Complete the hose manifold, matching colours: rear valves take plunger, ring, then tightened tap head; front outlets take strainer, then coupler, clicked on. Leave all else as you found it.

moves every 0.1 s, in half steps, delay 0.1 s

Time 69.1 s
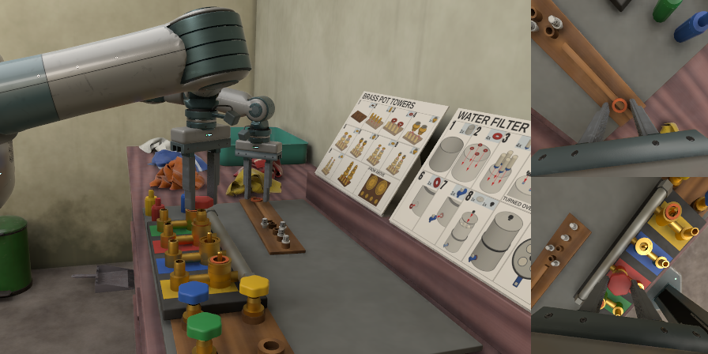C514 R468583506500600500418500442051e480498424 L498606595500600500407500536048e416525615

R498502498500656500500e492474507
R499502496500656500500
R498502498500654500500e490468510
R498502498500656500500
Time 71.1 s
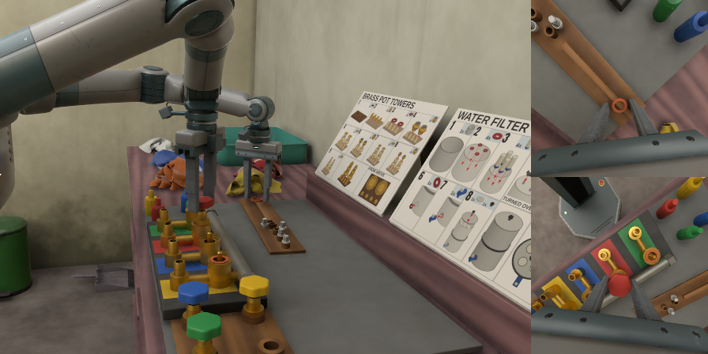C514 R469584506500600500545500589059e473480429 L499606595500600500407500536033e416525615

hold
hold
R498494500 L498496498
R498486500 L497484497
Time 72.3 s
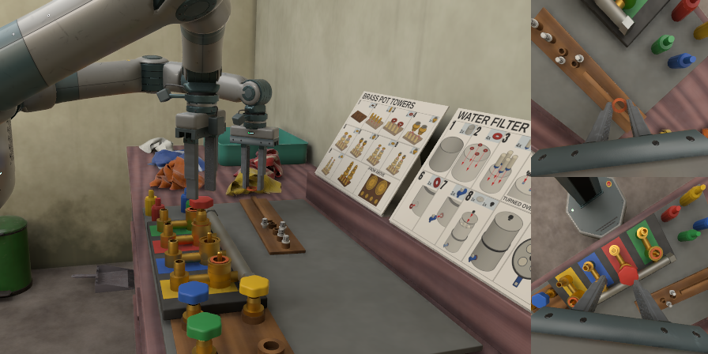C514 R470574495500600500533500594070e471476415 L495591575501600500407500537033e418516613

R515490358500440500500e483526353 L468442366500502502500
R516496354500438500500e478532352 L468444366500504502500
R516500356500438500500 L468446368
R514504356498438500500 L468448368
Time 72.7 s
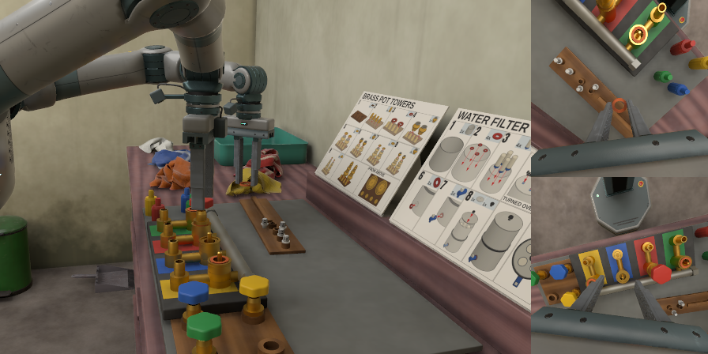C514 R474572472500600501500499600070e468480390 L490582554500600500408500538033e423509606

R514508356498438500500 L470450368500502500500
R514512356498438500500e450556364 L470454368
R516514356498436500500e443560369 L470458368498502500500
R516518356498436500500e436562373 L468466368498502500500
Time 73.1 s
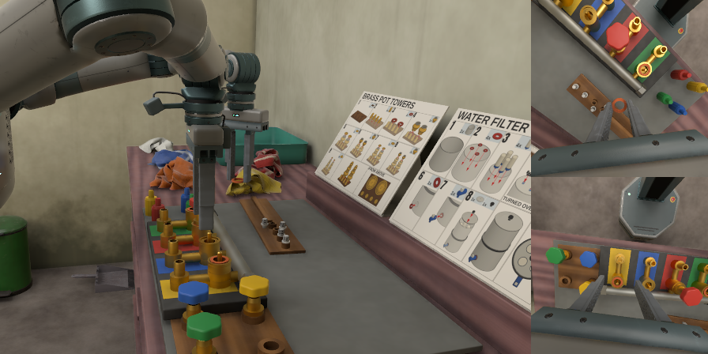C514 R477574449500600501466499594070e460489367 L486575533500600501408500539033e429504596

R516520356498436500500e430568380 L467472370498504500500
R514524356498438500500e425570387 L467480370
R513526357498438500500e421574394 L469490370
R514530362498438500500e420570407 L469502370500502500500
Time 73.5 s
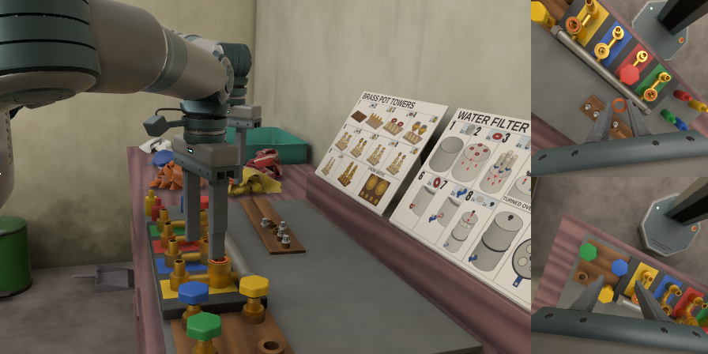C514 R480578426500600501436500577070e448500347 L482571511500600500409500541033e436500583

R512534370498442500500 L469516370
R510536390498452500500 L469534372500502500500
R506538415498462500500 L471548381498502500500e536522403
R503534448498476500500 L475562400498502500500e531532417
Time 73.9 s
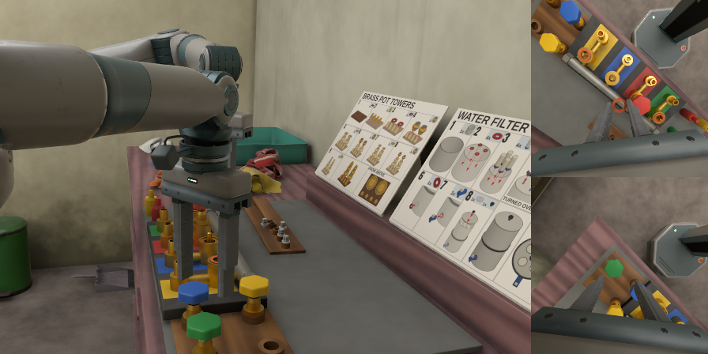C514 R482584407500600501417500556070e437511335 L478576491500600501409499542033e442502567

R502528474 L482566426498502500500e525538434
R500518492 L488558454e518536457
L491542477
L494524490
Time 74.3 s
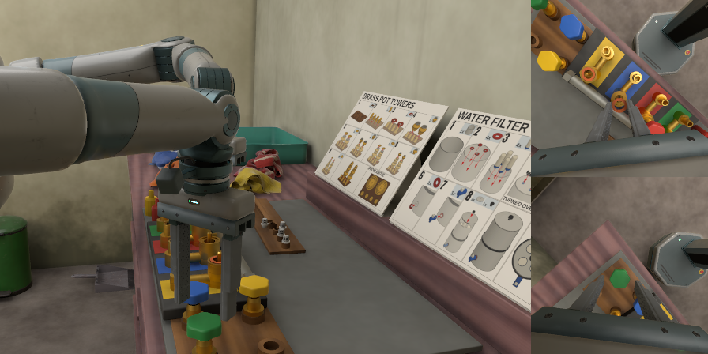C514 R483588404500600500414500551070e435513334 L476585481500600500409499542033e445506559

hold
hold
L498500502
hold
hold
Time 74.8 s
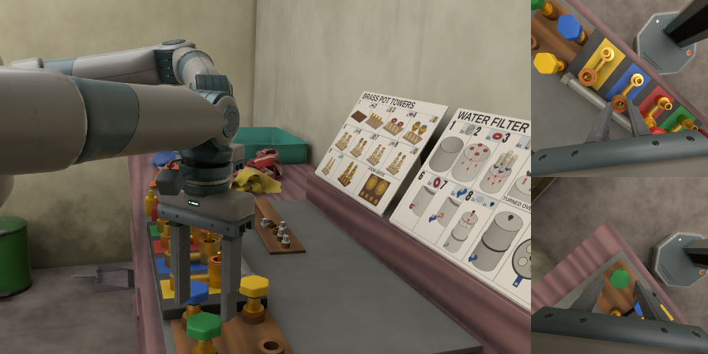C514 R483588404500600500414500551070e435513334 L476587480500600500409500542033e445507559

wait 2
R497496503 L497498503
R497496505 L497498505
hold
R497498503
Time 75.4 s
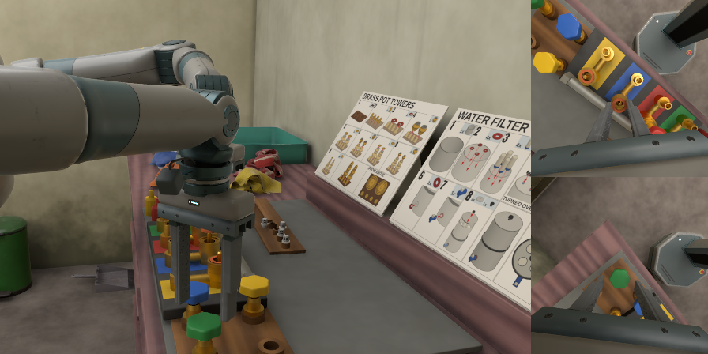C514 R483588404500600500414500551070e435513334 L476587481500600500409500542033e445507560

hold
hold
R498502502 L498500502
R498508502 L498504502
R498522502 L498514502
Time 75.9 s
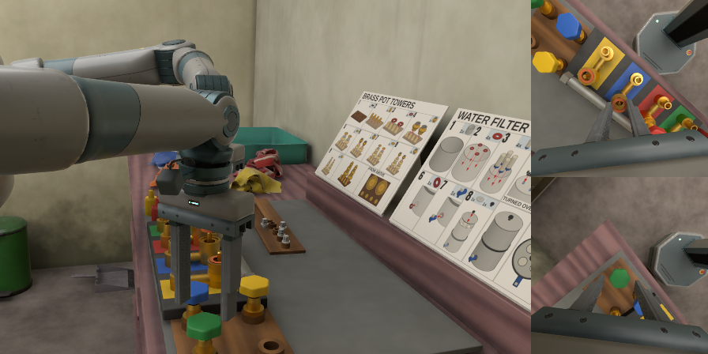C514 R483589404500600500414500551070e436513334 L476587481500600500409500542033e445507560

R496534501e506522501 L498522502
R496542501 L498526500
R498542500 L498526502
R498532500 L498518502
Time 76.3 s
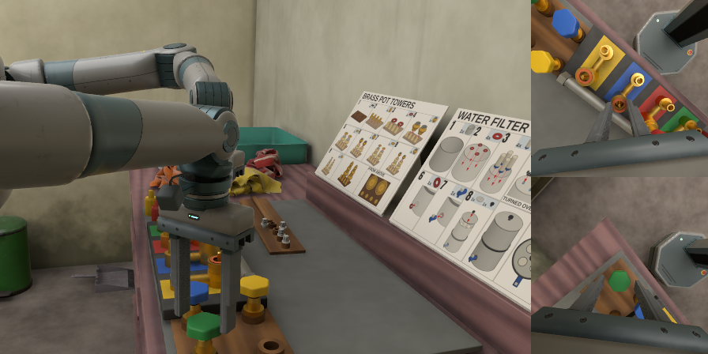C514 R483595404500600500414500551070e436516334 L476591481500600500409500542033e446510560

R498520502 L498512502
hold
hold
hold
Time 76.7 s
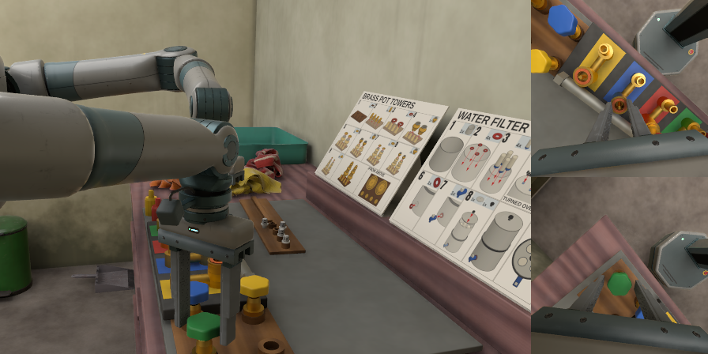C514 R483598404500600500414500551070e436517334 L476593481500600500409500542033e446511560

hold
R498498500500500500460 L498498502500500500511
R498498500500500500460
R498498500500500500460
R498498502500500500490
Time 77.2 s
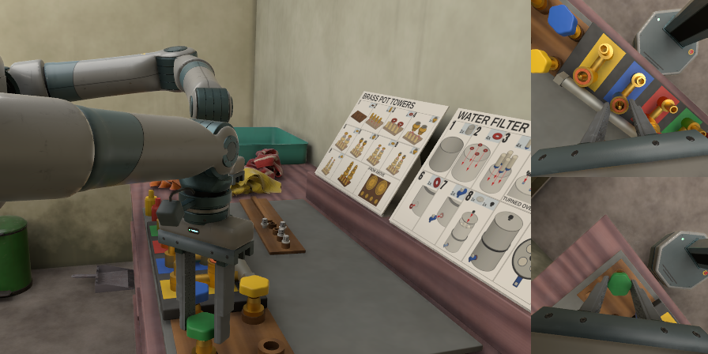C514 R483598404500600500414500551050e436517334 L476593481500600500409500542044e446511559

R498490502500500500490 L498490502
R498476502500500500490 L498472502
R497456505500496500500 L499450506
R495436513500490500500 L501430513
R493420533500474500500 L509418535e485450523
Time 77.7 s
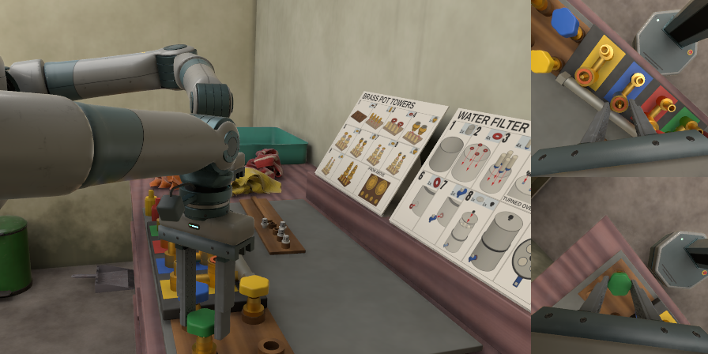C514 R483594404500600500414500551050e436516334 L476589481500600500409500542044e445508560

R489410561500452500500 L521412564e480454543
R484406589500428500500 L532418595e473460566
R482408611500412500500 L542432618e470474579
R479414622500402500500 L545450631
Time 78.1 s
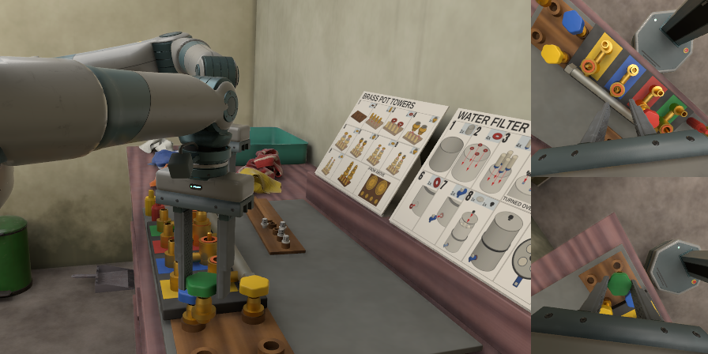C514 R481580414500600500403500525050e443508340 L480576491500600500409500542044e441501570

R478422626500396500500e573426588 L546470635
R476434628500394500500 L547488638
R476442628500394500500 L547504638
R475450630500394500500 L547518638
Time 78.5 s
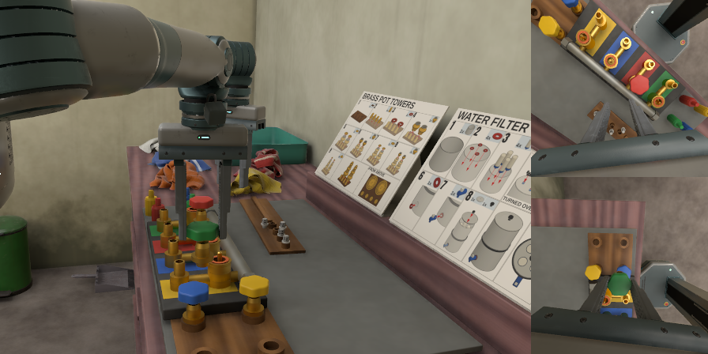C514 R478569434500600500405500469050e454497355 L487571513500600500409500542044e436501583

R477456630500394500500e566456607 L547528638
R477462630502394502500e563462614 L547534638
R478466628502394500500e558468617 L547540638e478532553
R476470628500394500500e556476619 L547544638e479534547
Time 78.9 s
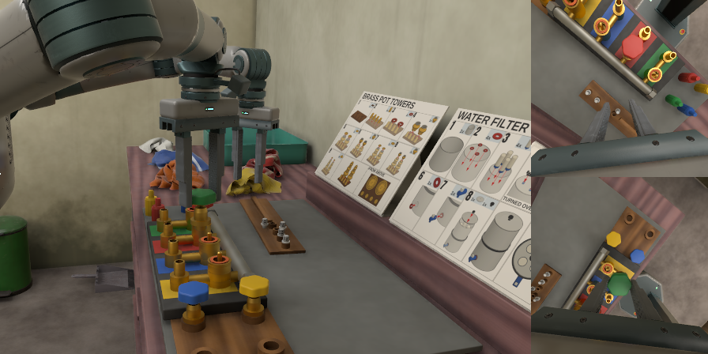C514 R475562454500600500438500422050e464490373 L495575534499600500409500542044e432507593

R476474628500394500500e553482622 L549548638e483538539
R475478630500394500500e550490626 L547550638e486542534
R477482630502394500500e546498627 L546552635e490544526
R477488630502394500500e541506628 L540550617e494540517
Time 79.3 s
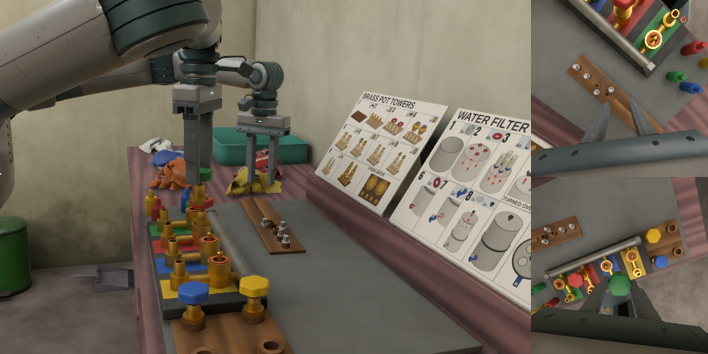C514 R471558474500600499492499400050e472487393 L503583556499600500409500542044e429512599

R478494628502394500500e537512629 L532548595
R476502628502394500500e532520632 L521542564
R476510628502394500500e528526633 L511532535
R476518626500394500500e524534634 L505522515
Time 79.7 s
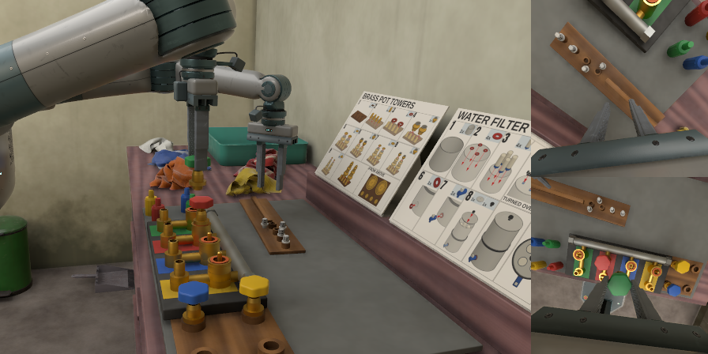C514 R468558495500600499548500413050e477489414 L508591571499600500409500542044e428517601

R478528626500394498500e518540631
R479540624502396498500e514552632
R477552622502398500500e509558627 L498500500
R480562608502408500500e506564612
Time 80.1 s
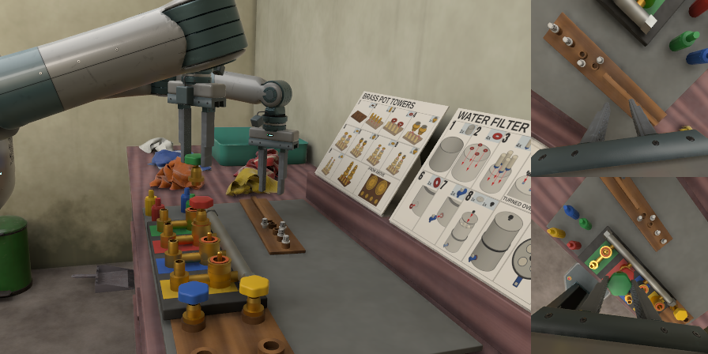C514 R464563515500600499589500454050e479495435 L509593573500600500409500542044e428518601

R482566588502426500500e502560591
R489560561502448498500
R493546533502470498500
R495530511
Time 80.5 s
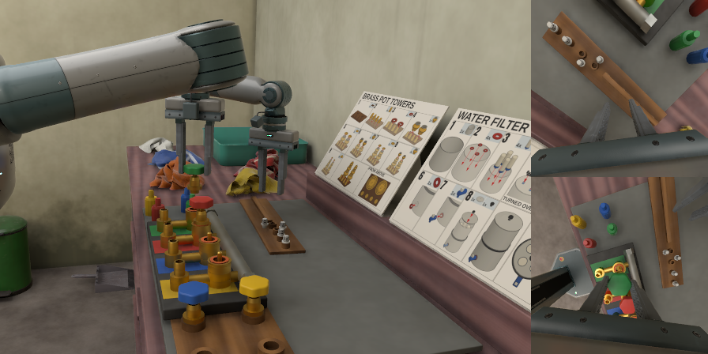C514 R461573529500600499600500491050e479503447 L508594573500600500409500542044e428518601

R498514502
hold
hold
hold
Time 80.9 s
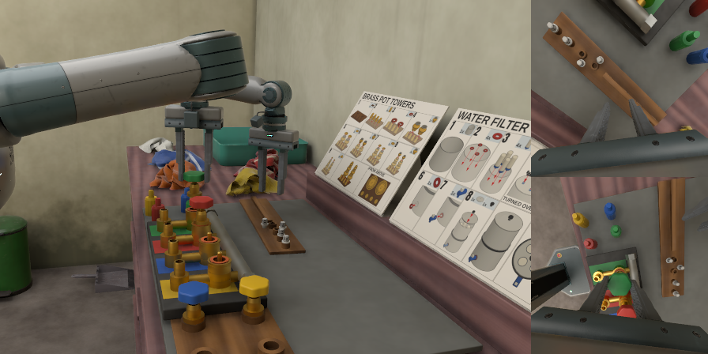C514 R461576530500600500600500495050e479505448 L508593573500600500409500542044e428518601

hold
hold
R499498496 L497498495
R499498494 L497498493
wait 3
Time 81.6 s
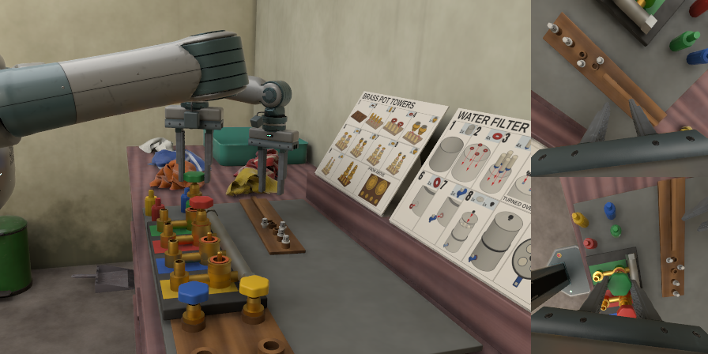C514 R461576530500600500600500495050e479505447 L508594572500600500409500542044e428518601

hold
R499500496 L498496498
R499506496
R499516496
R498526498
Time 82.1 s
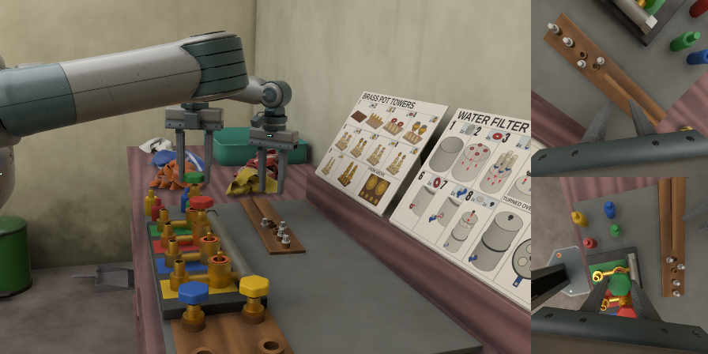C514 R461577530500600500600500495050e479506447 L508593572500600500409500542044e428518601

R498530498
R497530497
R497522497
R497514497
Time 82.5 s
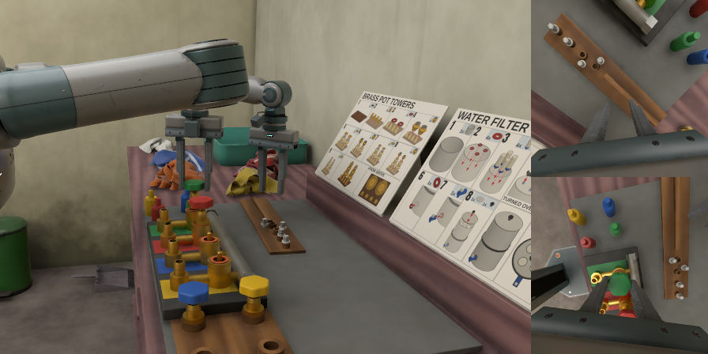C514 R461582530500600500600500495050e480509447 L509593572500600500409500542044e428518601

R498506498
hold
hold
R499500496500532500500
R499500496500566500500
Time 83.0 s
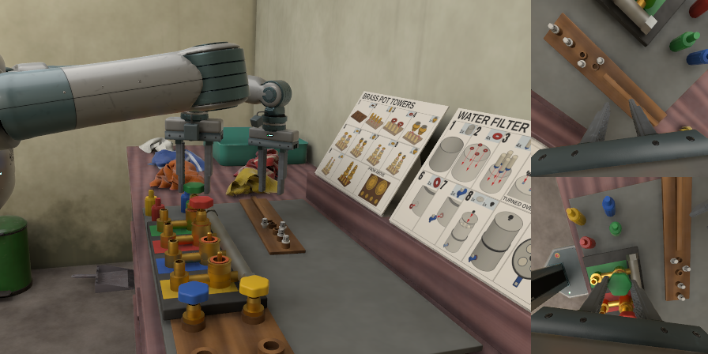C514 R461583530500600500600500495050e480509447 L508593572500600500409500542044e428518601

R499500496500604500500e498488502
R499500496500628500500
R499500496500644500500e495478503
R499500496500650500500
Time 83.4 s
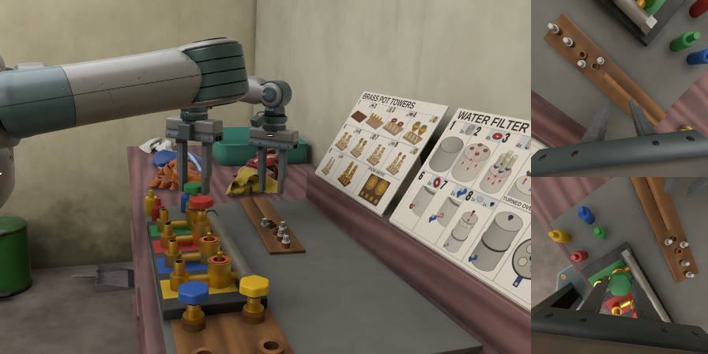C514 R461583530500600500582500443050e479506447 L508593572500600500409500542044e428518601

R499500496500652500500
R499500496500652502500e494476501
R499500496502654502500
R499500496502654500500
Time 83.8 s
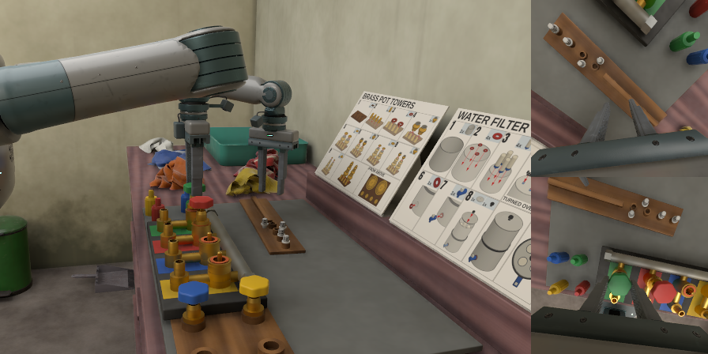C514 R461583530500600499515499401050e478502448 L508593572500600500409500542044e428518601

R499500494502654500500
R499500494500652500500e491472502
R499500494500652500500
R499500494500654500500
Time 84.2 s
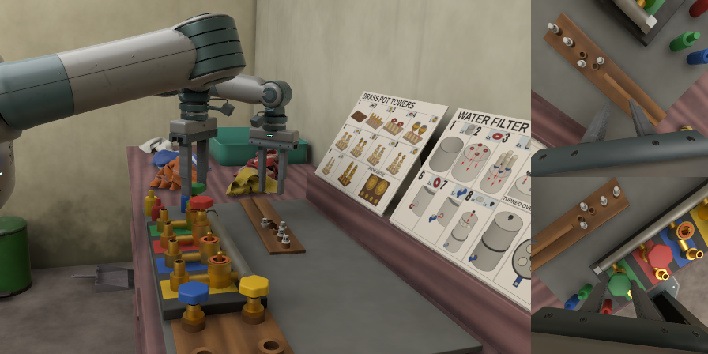C514 R461583530500600500436500423050e477497448 L508593572500600500409500542044e428518601

R499500494500654500500e486464507
R499500494500654500500
R499500494500654500500
R499500494498654502500
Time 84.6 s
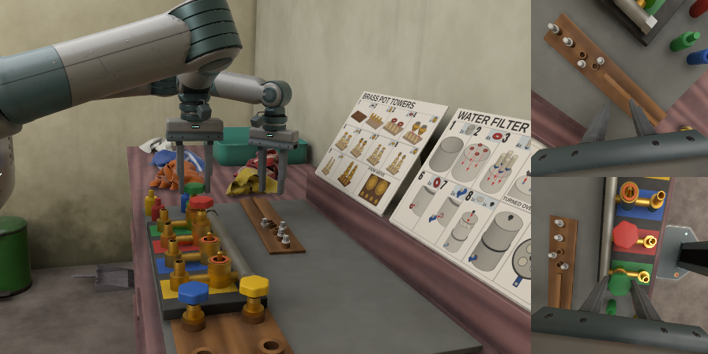C514 R461583530500600501400500495050e474491449 L508593572500600500409500542044e428518601

R499500494500654502500e480462514
R497500493500652502500
R497500493500652502500
R497500493501654504500
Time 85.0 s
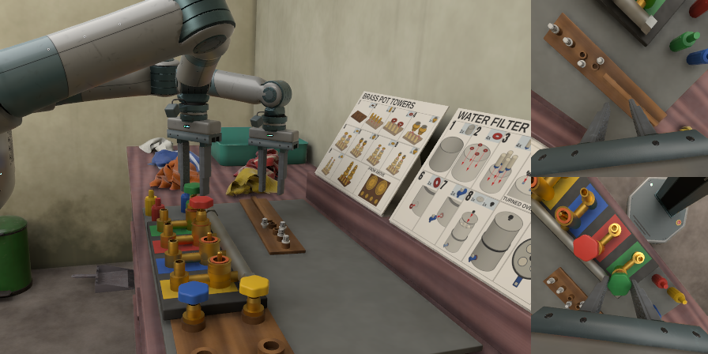C514 R461583530501600500429501571050e470483452 L508593572500600500409500542044e428518601

R497500493502654502500e474458517
R497500493502654502500
R497500495502654500500
R497500495502650500500
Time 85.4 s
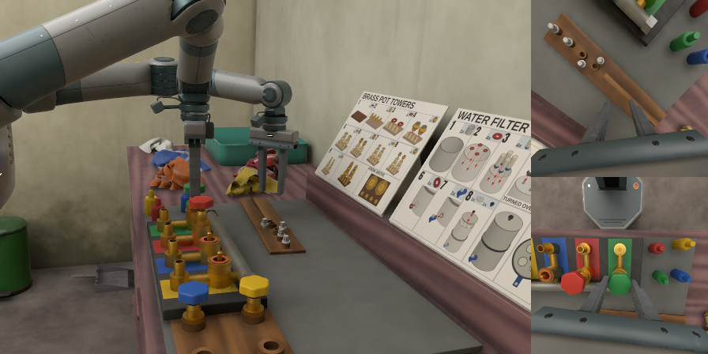C514 R461583530500600499505501600050e465476455 L508593572500600500409500542044e428518601

R497500495502638500500
R497500495502620500500
R497500495502582498500
R499500496500546498500
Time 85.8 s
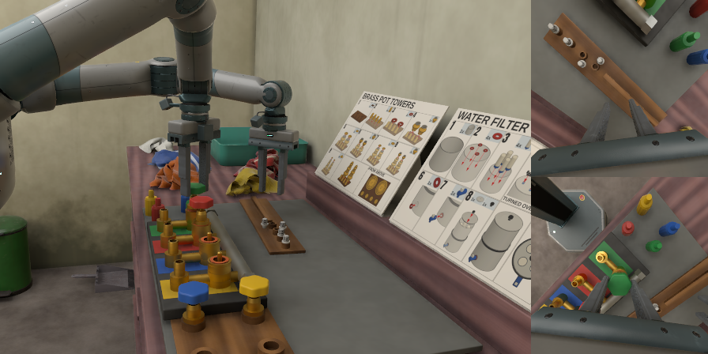C514 R461583530500600500570500571050e460469458 L508593572500600500409500542044e428518601

hold
hold
hold
hold
